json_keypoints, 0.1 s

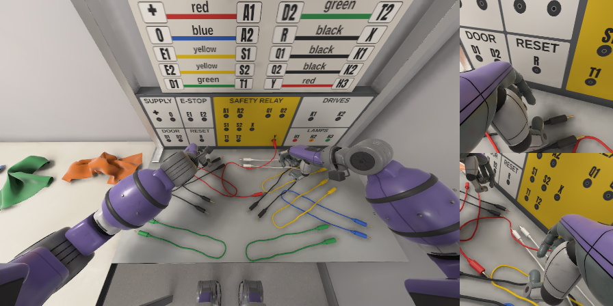R 408 -191 914, -7 25 -97, 87 49 6, 12, tips 18 28 107, 18 66 107, 6 44 74, -10 40 66. L 491 88 874, 28 -45 -85, -82 -57 3, 11, tips 17 -28 106, 17 -66 108, 7 -43 74, -10 -40 66. Base. Head 0 52. Camera 137 0 1361, 62 0 -79, 0 -100 0
{"right": {"points": [416.2, -220.4, 1030.1, 394.1, -198.7, 913.0, 421.9, -183.1, 915.0], "thumb": [17.6, 27.9, 106.5], "index": [17.8, 65.9, 107.3], "middle": [6.1, 43.7, 74.3], "ring": [-10.1, 40.0, 66.1]}, "left": {"points": [457.2, 141.4, 975.7, 478.0, 78.7, 874.3, 503.8, 96.4, 873.4], "thumb": [16.9, -28.5, 106.3], "index": [17.3, -66.2, 107.8], "middle": [6.5, -43.4, 74.0], "ring": [-10.0, -40.2, 65.8]}, "base": [0.0, 0.0, 0.000], "head": [-0.001, 0.907]}

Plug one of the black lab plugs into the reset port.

{"right": {"points": [412.8, -219.6, 1030.2, 398.3, -198.7, 911.9, 424.2, -180.6, 916.2], "thumb": [18.0, 27.6, 106.3], "index": [17.7, 66.0, 107.3], "middle": [6.0, 43.7, 73.7], "ring": [-10.1, 40.2, 65.3]}, "left": {"points": [463.2, 135.3, 957.4, 484.9, 73.2, 855.8, 511.0, 90.1, 855.8], "thumb": [16.6, -28.9, 106.2], "index": [17.2, -65.5, 107.9], "middle": [6.5, -43.5, 74.2], "ring": [-10.0, -40.6, 65.4]}}
